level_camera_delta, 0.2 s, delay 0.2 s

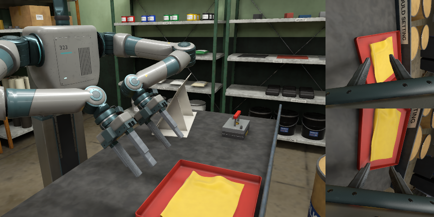R -64 407 691, 60 74 -29, 67 -67 -33, 60. L 32 409 887, 60 74 -30, 67 -67 -32, 60. Base. Camera 563, -1 31 95, 100 2 0

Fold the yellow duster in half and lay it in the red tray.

R491481504500500500500 L491482505500500500500 B500500500
